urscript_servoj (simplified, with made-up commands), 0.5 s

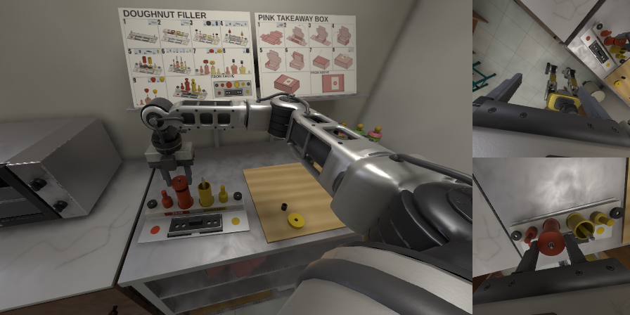R joints 89 31 -87 88 -91 92 -92, 487 -126 151, 0 0 -100, -52 -86 0, 49. L joints 160 39 -119 94 -38 107 -131, 330 200 468, 0 0 -100, 0 -100 0, 110. Torso joints 441. Base. Head -38 36. Camera 109 -53 489, 64 -49 -59, -61 -79 0
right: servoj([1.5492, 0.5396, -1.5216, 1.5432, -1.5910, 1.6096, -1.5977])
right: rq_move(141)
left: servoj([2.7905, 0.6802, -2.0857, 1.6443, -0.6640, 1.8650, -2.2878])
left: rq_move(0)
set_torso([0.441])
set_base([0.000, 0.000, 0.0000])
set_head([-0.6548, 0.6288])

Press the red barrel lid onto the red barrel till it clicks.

right: servoj([1.5027, 0.5390, -1.5445, 1.5392, -1.6291, 1.5620, -1.6007])
right: rq_move(164)
left: servoj([2.7894, 0.6797, -2.0860, 1.6433, -0.6645, 1.8648, -2.2886])
set_base([0.000, 0.000, 0.0003])
set_head([-0.6537, 0.6275])
